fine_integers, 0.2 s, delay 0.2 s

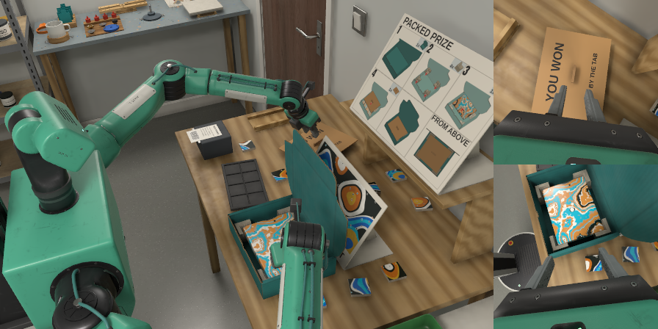R 515 -145 158, 11 51 -85, 99 -14 4, 80. L 811 387 103, 42 18 -89, 38 -92 -1, 32. Base. Camera 231 -825 1020, 21 76 -62, 94 -33 -7
51464,-14545,15771,-20659,-18134,-6224,8008,81138,38689,10274,-29002,-5771,-7091,3248,0,0,0

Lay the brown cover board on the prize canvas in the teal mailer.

51431,-14554,15790,-20655,-18134,-6231,8008,81669,39060,9234,-28989,-5716,-7136,3248,2,1,0
